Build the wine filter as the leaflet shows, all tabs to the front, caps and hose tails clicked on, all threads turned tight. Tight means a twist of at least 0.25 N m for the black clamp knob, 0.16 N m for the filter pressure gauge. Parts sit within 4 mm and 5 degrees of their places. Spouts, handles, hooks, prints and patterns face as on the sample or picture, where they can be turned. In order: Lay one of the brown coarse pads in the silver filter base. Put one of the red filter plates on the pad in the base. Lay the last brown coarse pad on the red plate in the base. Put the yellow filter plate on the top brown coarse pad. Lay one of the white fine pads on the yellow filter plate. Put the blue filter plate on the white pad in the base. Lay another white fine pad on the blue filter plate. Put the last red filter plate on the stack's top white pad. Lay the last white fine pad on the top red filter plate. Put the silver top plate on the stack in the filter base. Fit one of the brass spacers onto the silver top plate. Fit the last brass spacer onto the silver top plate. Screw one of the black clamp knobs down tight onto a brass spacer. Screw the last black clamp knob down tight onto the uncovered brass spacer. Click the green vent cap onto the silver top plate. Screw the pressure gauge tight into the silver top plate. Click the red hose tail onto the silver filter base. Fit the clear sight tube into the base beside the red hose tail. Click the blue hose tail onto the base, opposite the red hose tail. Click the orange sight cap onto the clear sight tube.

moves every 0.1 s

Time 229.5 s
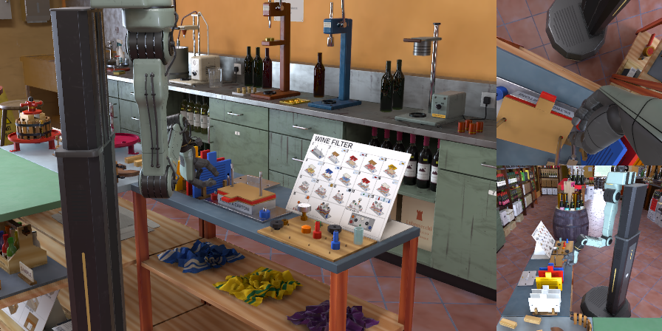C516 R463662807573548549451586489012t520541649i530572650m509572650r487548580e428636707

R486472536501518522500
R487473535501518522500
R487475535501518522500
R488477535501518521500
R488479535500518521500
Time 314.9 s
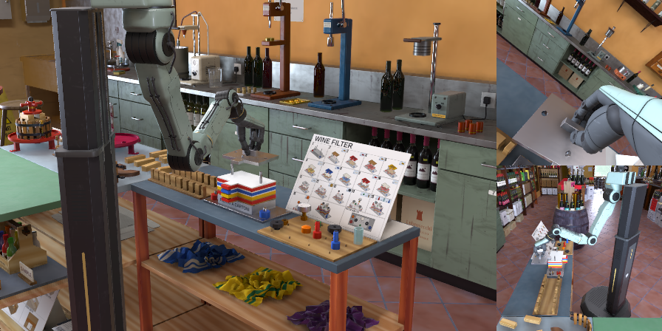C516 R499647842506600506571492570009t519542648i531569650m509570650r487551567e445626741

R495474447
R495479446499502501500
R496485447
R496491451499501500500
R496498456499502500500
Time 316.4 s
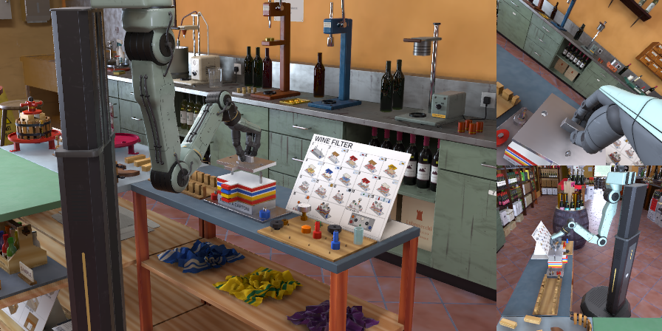C516 R494643803505600505574493567009t519542648i531569650m509570650r487551567e436635714

R501503501498504503500
R501504501498504502500
R501505500499502501500t504525490
R500504499500501501500
R499504499
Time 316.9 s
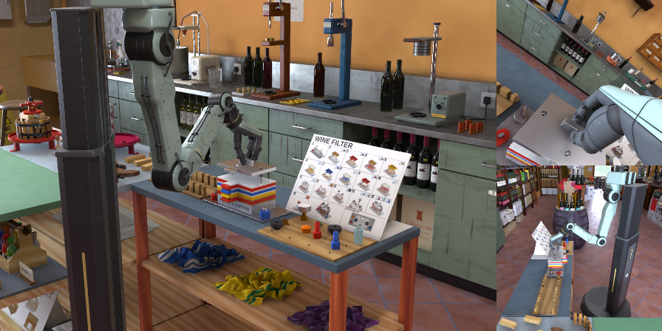C516 R495646803502600502577497564008t519542648i531569650m509570650r487551567e436635716

R500502500
R500501500
hold
hold
hold
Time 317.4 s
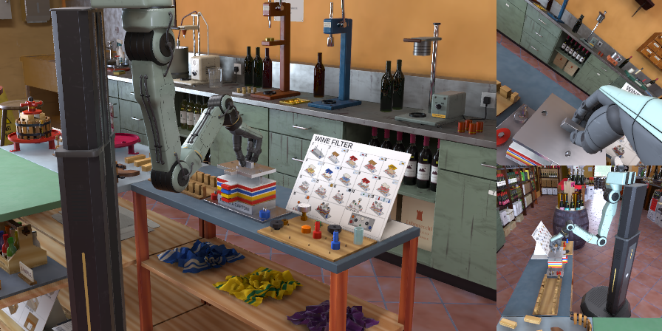C516 R495648803502600502577497563008t519542648i531569650m509570650r487551567e436635715

hold
hold
R499497499
hold
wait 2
R500501500
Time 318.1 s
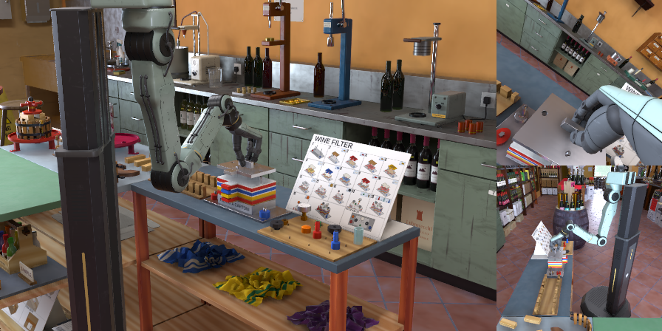C516 R495648803502600502577497563008t519542648i531569650m509570650r487551567e436635715

R500504500
R499507499
R499509499500499500500
R500510499
R500509499
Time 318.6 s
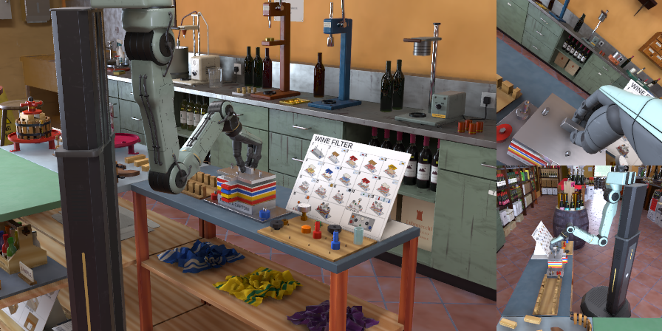C516 R495654803502600502577497564008t519542648i531569650m509570650r487551567e435635713

R500507499
R499505499
R500502500
hold
hold
R499500499t503519493i498490496m499492496
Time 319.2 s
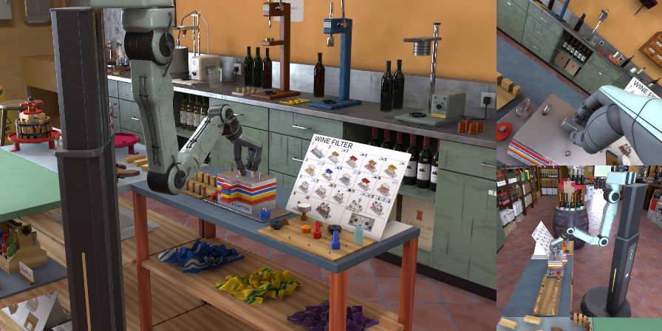C516 R495657803502600502577497564008t519542648i531569650m509570650r487551567e434636711

Rt501507498i499497499m500497499
R499499499t500499500i500501500m500501500
hold
Rt500499500
R500499500t500499500i500500499m500500499
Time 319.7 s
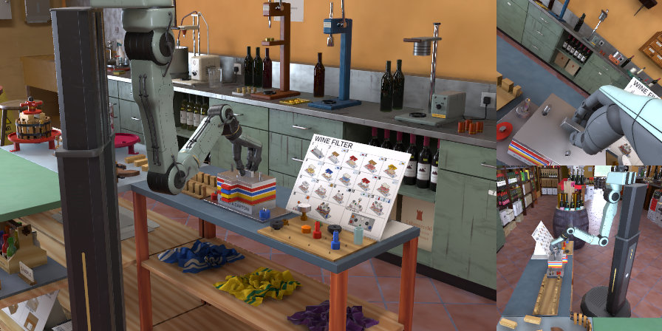C516 R495656803502600502577497564013t519540648i531571651m509572650r487551567e434636711

R500494500t500497500i500502500m500502500
R500488499t500493500i500508500m500507500r500499504
R501481497500501500500t500491500i499511500m499510500r500498506
R505477493500503500500t500491500i500510500m499509500r500499506
R515480480500508500500r500499507
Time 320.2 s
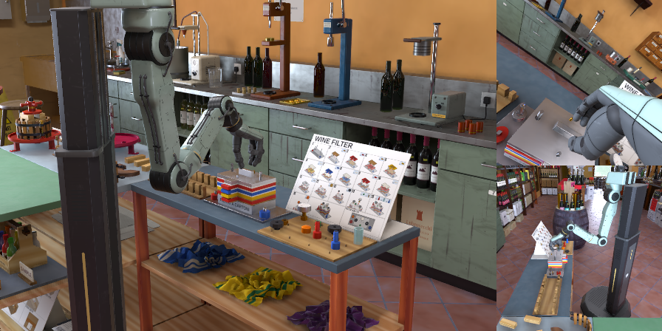C516 R496648801502600503579497561034t519530648i531583650m508583650r487550573e435635714

R524489465500514499500i500502500r500499506
R529500456500517499500r500499505
R531508453499519499500
R531517454499519500500
R531524456500518499500
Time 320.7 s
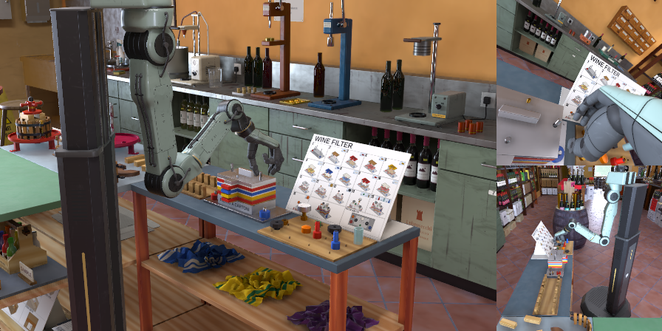C516 R512651776503600502595496532036t519528648i531584650m508584650r487549579e433636707

R529530458499518499500
R527534460499517499500
R524535465499514499500
R520535471499512499500
R515534478500509498500
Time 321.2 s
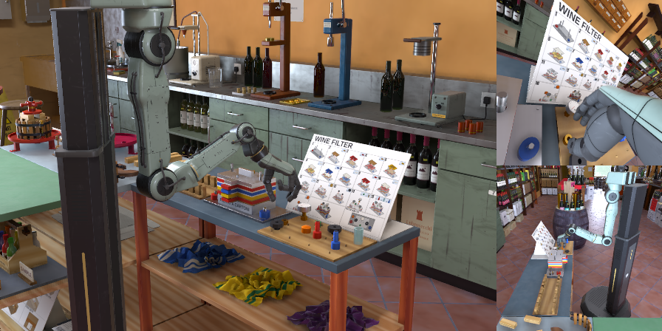C516 R525669757504600501600496506036t519528648i531584650m508584650r487549579e428636701

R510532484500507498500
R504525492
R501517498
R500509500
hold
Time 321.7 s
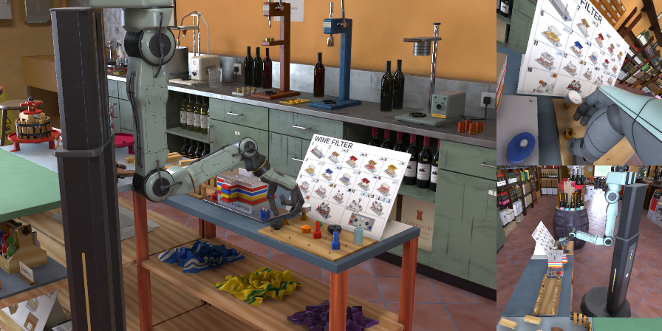C516 R527679754505600500600495501036t519528648i531584650m508584650r487549579e425636699

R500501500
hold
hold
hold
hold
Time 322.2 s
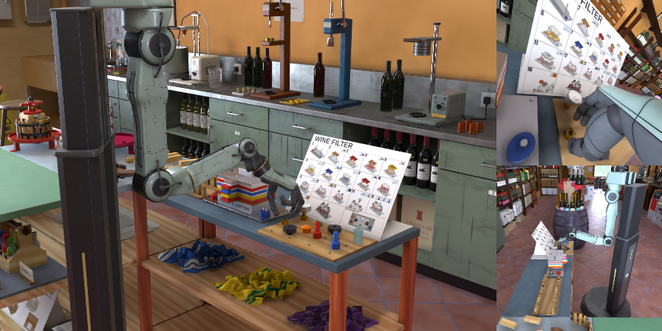C516 R527679754505600500600495501036t519528648i531584650m508584650r487549579e425636699

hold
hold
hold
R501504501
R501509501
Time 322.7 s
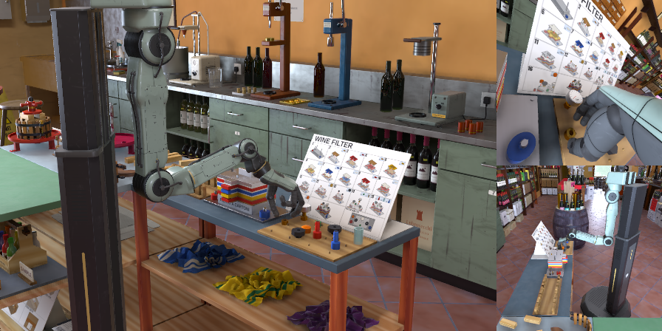C516 R527680754505600500600495501036t519528648i531584650m508584650r487549579e425636699

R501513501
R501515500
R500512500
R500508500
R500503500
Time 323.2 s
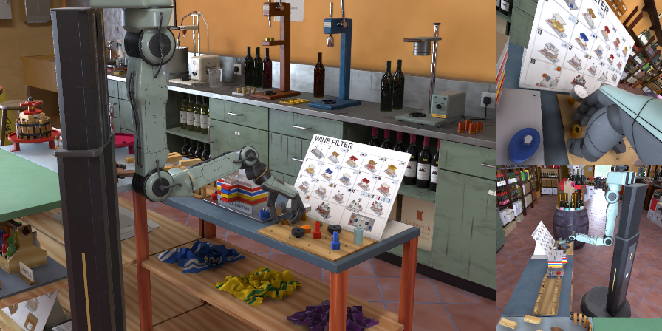C516 R528686755505600500600495501037t519528648i531584650m508584650r487549579e425636699

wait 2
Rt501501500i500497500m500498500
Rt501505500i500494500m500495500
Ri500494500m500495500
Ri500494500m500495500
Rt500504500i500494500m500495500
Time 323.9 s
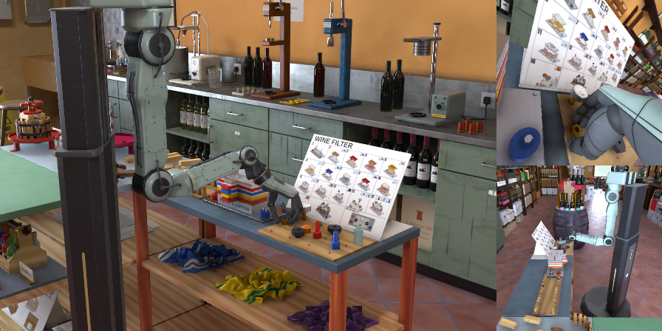C516 R527686755505600500600495501028t519531649i531577650m508578650r487549579e425636699

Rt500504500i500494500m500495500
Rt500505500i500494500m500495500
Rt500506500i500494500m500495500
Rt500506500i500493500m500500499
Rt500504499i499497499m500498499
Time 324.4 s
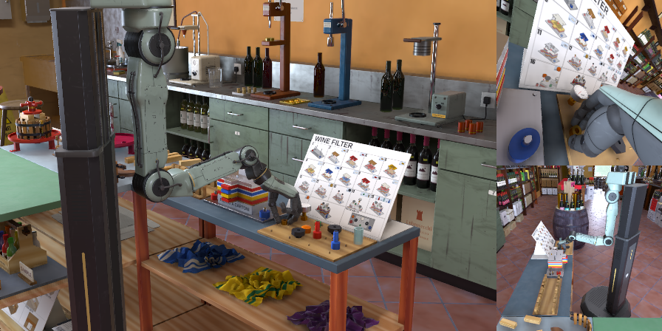C516 R528686755505600501600495501019t519534649i531570651m508573650r487549579e425636699

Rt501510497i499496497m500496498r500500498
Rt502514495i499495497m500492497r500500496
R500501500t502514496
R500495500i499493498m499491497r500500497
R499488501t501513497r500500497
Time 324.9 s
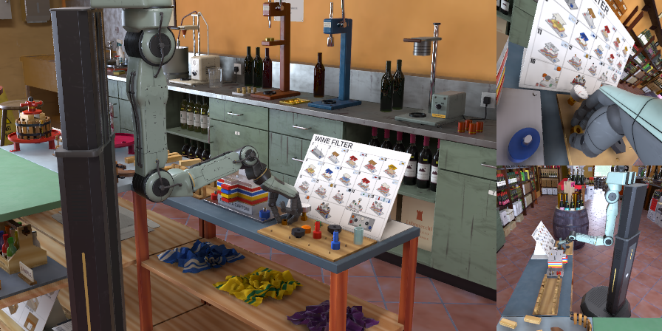C516 R528685754505600500600495501014t520537648i531568650m508572649r487549575e425636699

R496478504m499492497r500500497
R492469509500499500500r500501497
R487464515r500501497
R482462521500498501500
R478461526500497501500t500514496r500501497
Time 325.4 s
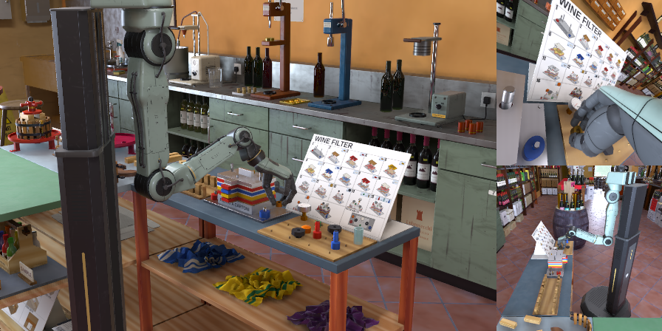C516 R523671759506600500600494503013t520537648i531567650m508572649r487550571e427636700

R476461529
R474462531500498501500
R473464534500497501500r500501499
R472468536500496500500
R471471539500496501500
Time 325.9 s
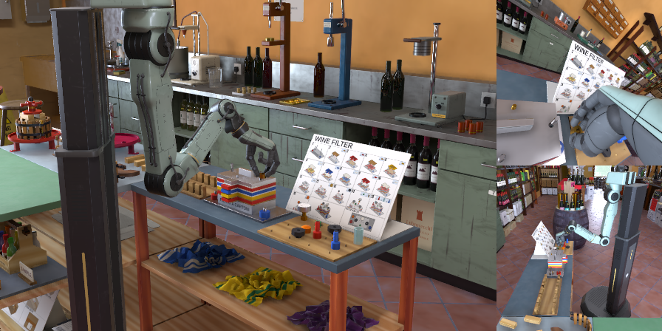C516 R508649778506600501599494508013t520537648i531567649m508572650r487551568e433636709

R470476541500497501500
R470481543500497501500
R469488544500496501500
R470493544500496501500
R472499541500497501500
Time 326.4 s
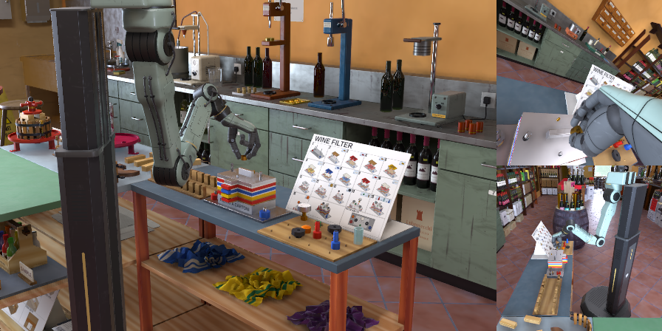C516 R493640800506600501599494514013t520537648i531567649m508572650r487551568e436633726

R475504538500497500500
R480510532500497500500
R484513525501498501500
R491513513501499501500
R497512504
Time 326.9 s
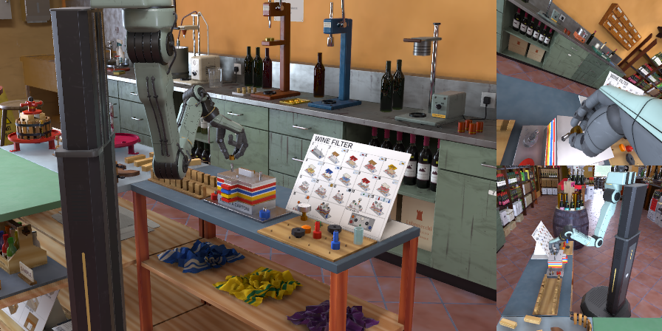C516 R481645818505600500598495518013t520537648i531567649m508572650r487551568e434631733

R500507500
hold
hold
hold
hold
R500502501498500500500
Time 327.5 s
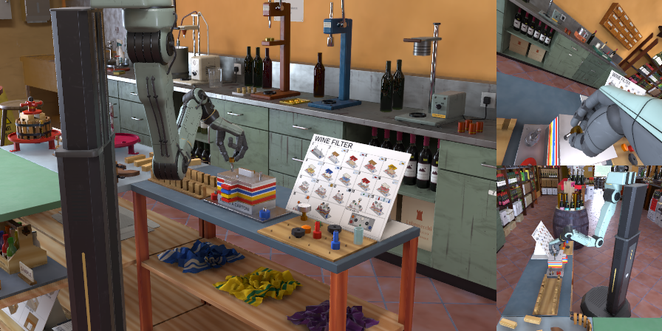C516 R481647818505600501598495518013t520537648i531567649m508572650r487551568e434631733

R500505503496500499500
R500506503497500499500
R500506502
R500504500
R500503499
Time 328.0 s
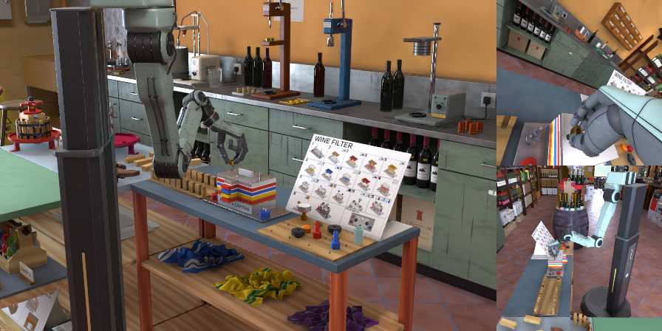C516 R482650819506600497598495519013t520537648i531567649m508572650r487551568e434630734

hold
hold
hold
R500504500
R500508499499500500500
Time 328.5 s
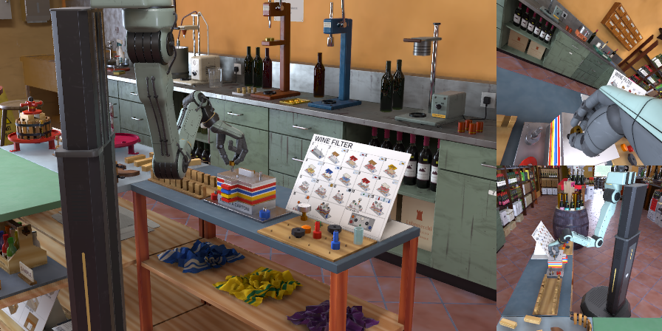C516 R482651819506600497598495519013t520537648i531567649m508572650r487551568e434631733

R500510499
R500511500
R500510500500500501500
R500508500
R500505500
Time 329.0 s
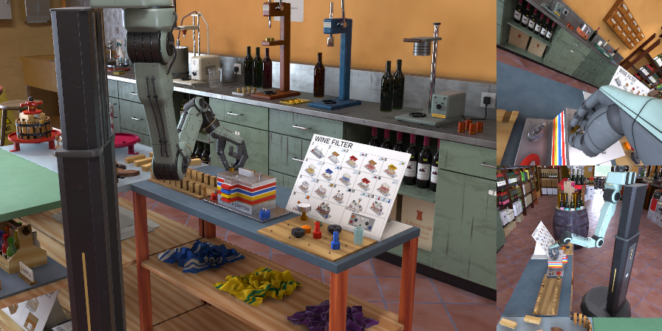C516 R482657819505600496598496519013t520537648i531567649m508572650r487551568e434631732

Rt499514496i498495498m500493497
hold
hold
Rt500507498i500497499m500496498
R500500499t501500500i501500500m500499500
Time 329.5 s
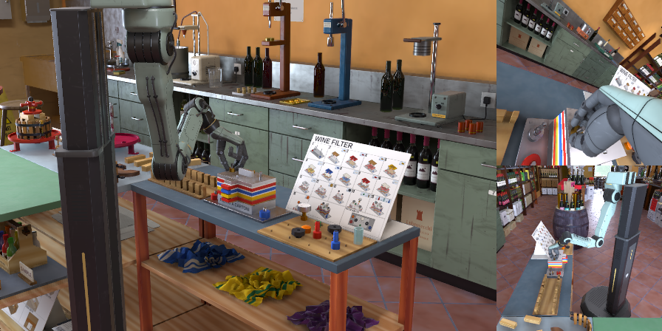C516 R482657819505600496598496519014t519537648i531567650m508572650r487551568e434631732

Rt500499500m499500500
Ri500501500m500501500
R500500500t500499500
R500499500t500499500i500502500m500501500
R500494500t500495500i500506500m500505500r500500501
